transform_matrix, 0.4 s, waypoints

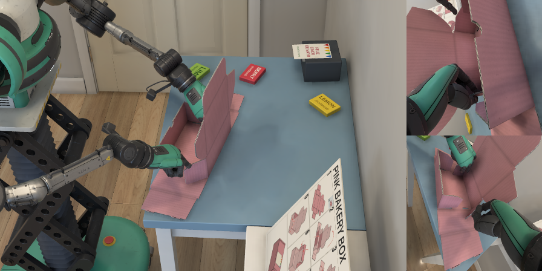R 390 -161 920, 7 8 -99, 77 63 11, 0, tips 31 82 87, 15 106 124, 5 40 63, -10 37 59, -21 38 55. L 502 84 890, 62 21 -75, -31 95 2, 0, tips 5 -33 124, 18 -42 121, 6 -45 62, -10 -43 56, -22 -41 51. Base. Camera 623 -1271 2080, -9 73 -67, 100 8 -5
right matrix: -0.630 0.773 0.073 0.390 0.776 0.626 0.078 -0.161 0.014 0.106 -0.994 0.920; gripper: 0.000; thumb: 0.031 0.082 0.087; index: 0.015 0.106 0.124; middle: 0.005 0.040 0.063; ring: -0.010 0.037 0.059; little: -0.021 0.038 0.055
left matrix: -0.720 -0.308 0.622 0.502 -0.222 0.951 0.214 0.084 -0.657 0.016 -0.754 0.890; gripper: 0.000; thumb: 0.005 -0.033 0.124; index: 0.018 -0.042 0.121; middle: 0.006 -0.045 0.062; ring: -0.010 -0.043 0.056; little: -0.022 -0.041 0.051
base: 0.000 0.000 0.000

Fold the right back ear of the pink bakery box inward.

right matrix: -0.629 0.774 0.067 0.407 0.777 0.625 0.074 -0.176 0.015 0.099 -0.995 0.904; index: 0.015 0.107 0.123; middle: 0.005 0.040 0.064; ring: -0.011 0.038 0.059; little: -0.021 0.039 0.056
left matrix: -0.732 -0.312 0.606 0.504 -0.223 0.950 0.219 0.086 -0.644 0.025 -0.765 0.876; thumb: 0.018 -0.066 0.110; index: 0.023 -0.023 0.110; little: -0.021 -0.041 0.052
